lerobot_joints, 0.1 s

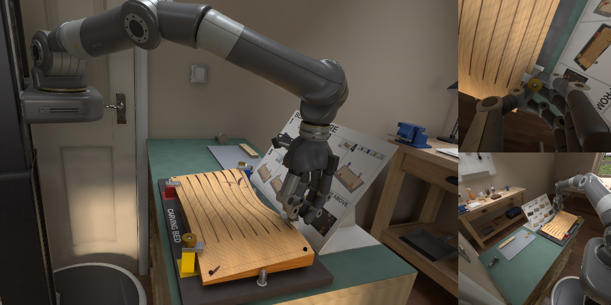R joints 64 71 28 44 -52 83 -75, 507 -606 99, 0 0 -100, 99 13 0, 12, tips 0 -18 174, 30 14 178, 0 17 178, -30 -4 172. Torso joints 856. Base. Camera 71 -995 407, 49 81 -32, 87 -49 9
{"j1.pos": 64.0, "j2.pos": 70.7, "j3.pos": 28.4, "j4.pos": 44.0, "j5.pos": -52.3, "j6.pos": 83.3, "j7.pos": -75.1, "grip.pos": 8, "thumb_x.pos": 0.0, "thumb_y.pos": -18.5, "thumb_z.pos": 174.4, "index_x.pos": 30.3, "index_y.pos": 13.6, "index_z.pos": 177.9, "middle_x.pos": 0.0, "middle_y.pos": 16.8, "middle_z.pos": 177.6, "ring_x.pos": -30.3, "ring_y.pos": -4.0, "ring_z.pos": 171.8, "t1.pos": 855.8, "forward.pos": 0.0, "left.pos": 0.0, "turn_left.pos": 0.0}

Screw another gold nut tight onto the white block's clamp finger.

{"j1.pos": 63.8, "j2.pos": 70.5, "j3.pos": 28.2, "j4.pos": 44.1, "j5.pos": -52.2, "j6.pos": 83.4, "j7.pos": -74.3, "grip.pos": 11, "thumb_x.pos": 0.0, "thumb_y.pos": -21.2, "thumb_z.pos": 174.5, "index_x.pos": 30.3, "index_y.pos": 14.3, "index_z.pos": 177.3, "middle_x.pos": 0.0, "middle_y.pos": 20.5, "middle_z.pos": 177.6, "ring_x.pos": -30.3, "ring_y.pos": -1.5, "ring_z.pos": 171.8, "t1.pos": 855.9, "forward.pos": 0.1, "left.pos": -0.1, "turn_left.pos": 0.0}
